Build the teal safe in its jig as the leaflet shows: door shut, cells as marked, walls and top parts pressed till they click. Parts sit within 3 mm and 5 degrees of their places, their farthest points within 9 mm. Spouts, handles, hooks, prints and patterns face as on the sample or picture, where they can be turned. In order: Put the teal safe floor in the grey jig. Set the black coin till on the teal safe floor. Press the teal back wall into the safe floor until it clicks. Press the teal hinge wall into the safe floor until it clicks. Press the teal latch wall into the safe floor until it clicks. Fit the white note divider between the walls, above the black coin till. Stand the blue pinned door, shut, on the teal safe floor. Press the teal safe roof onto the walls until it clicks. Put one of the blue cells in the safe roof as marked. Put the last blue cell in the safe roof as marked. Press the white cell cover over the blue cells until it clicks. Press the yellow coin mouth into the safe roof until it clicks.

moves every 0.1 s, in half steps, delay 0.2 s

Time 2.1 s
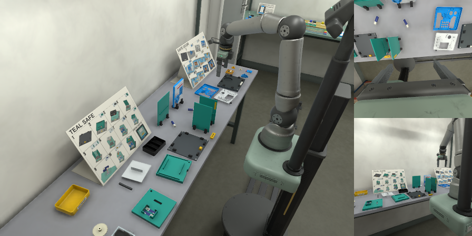C537 R569669581500600500545500589110e618582509

hold
R498496499
R498492496500502500500
R490494482500506500500
R479498460500514500500
R467508437500522500500
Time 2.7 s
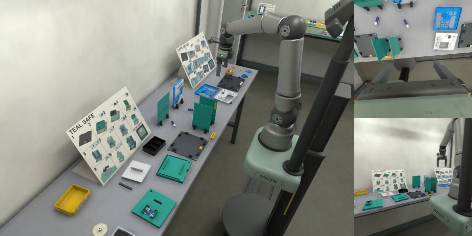C537 R568668579500600500547500588110e618582508

R458518422500528500496
R452528413500532500500
R450534412500532500500
R452536413500532500500
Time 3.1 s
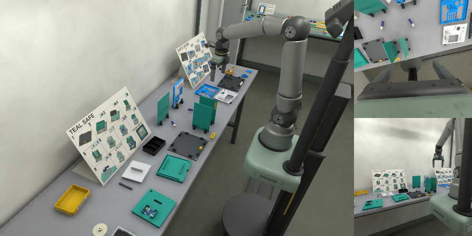C537 R559672563500600500564500577106e620581503

R452538413499532502500
R452540413499532502500
R454540414500532500500
R454542414500532500500
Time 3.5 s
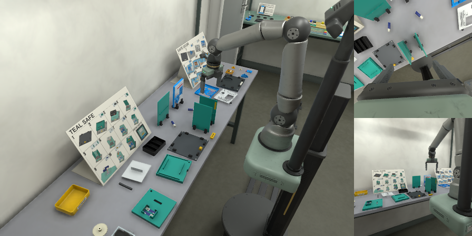C537 R548680543500600500581500559106e618581501

R454542414499532502500
R454542414497532501500
R454542414500532500500
R454542414500530500500
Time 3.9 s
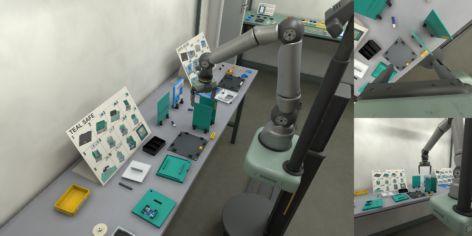C537 R537690524500600500593500537106e610583501

R454544414499530502500
R452544416499532502500
R454544417500532500500
R454546417500530500500
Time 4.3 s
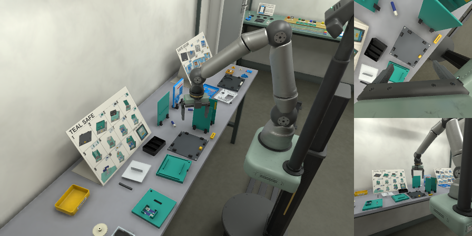C537 R527699505500600500599500514106e598586500

R454548417499530502500
R456550418499530502500
R456552418500530500500
R456554421499530502500
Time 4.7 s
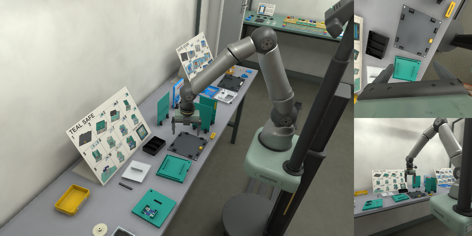C537 R516710487501600500600500490106e584592495

R459556425499528502500
R465556436500522500500
R473556454500516500500
R484542473499510502500
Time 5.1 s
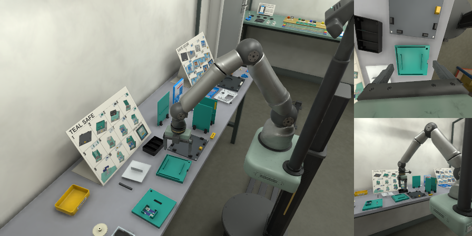C537 R507723470501600500595499470106e570602486

R494524491
R500510500
R502504501
hold
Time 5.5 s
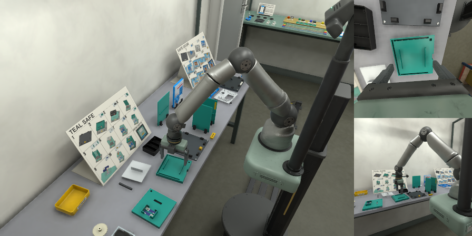C537 R505729467500600500594500466106e566606483

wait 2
R500504500
R499510502
R501522503
R502532504
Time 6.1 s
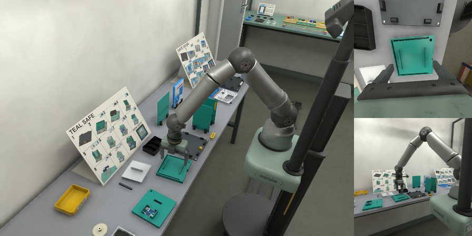C537 R505730467500600500594500466106e565606483

R502536504
R501536503
R500524500
R500512500
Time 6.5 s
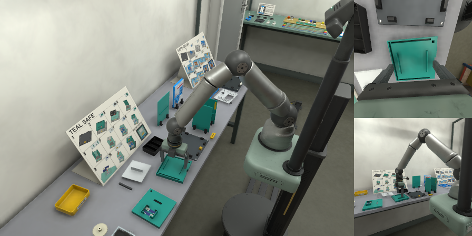C537 R505737468500600500594500466106e562610483

R500504500
hold
R500500500502500501460
R500500500502500501460
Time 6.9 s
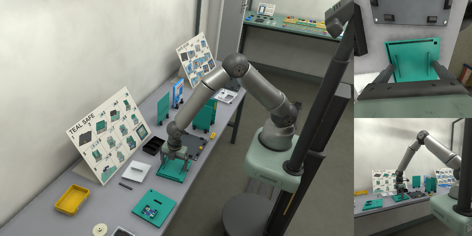C537 R505740468500600500594500466106e561611483

R498500499500500500460
R498500499500502500490
R500500500500500500490e498500506
R500500500500500500490e499500509
